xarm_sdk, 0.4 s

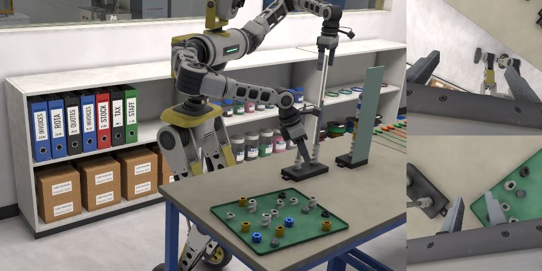R 533 -208 148, 36 27 -89, 59 -81 0, 36. L 378 317 333, 0 0 -100, 0 -100 0, 110. Base. Camera 1030 -1572 741, -51 78 -36, 83 56 4
right.set_servo_cartesian([532.5, -208.3, 148.2, -179.7, -26.5, 36.1])
right.set_gripper_position(279)
left.set_servo_cartesian([378.3, 316.7, 333.1, -180.0, -0.1, 0.0])
left.set_gripper_position(850)
base.move(0.0, 0.0, 0.0)

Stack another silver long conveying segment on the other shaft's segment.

right.set_servo_cartesian([579.8, -247.4, 102.5, -179.8, -39.2, 45.7])
left.set_servo_cartesian([378.2, 316.8, 332.5, -180.0, 0.0, 0.0])
